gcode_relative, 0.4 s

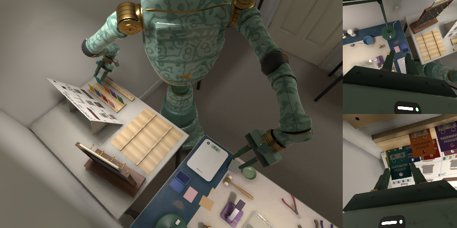R -133 -542 108, 55 -59 -59, 73 69 -1, 55. L 643 98 483, 14 -57 -81, -97 -23 0, 30. Base. Camera 817 -158 1156, -50 6 -87, 12 99 0

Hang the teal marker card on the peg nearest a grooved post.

T1 G91 G1 X38.9 Y15.1 Z60.5 A-1.9 B1.0 C0.1 S52.6
